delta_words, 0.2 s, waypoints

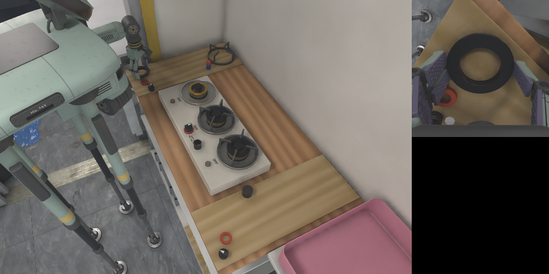R -338 936 1160, 0 100 0, 42 0 91, 85. Base. Camera 1763, -1 79 61, 100 1 0

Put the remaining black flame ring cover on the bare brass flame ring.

R right 7 up 17 near 5 close 9
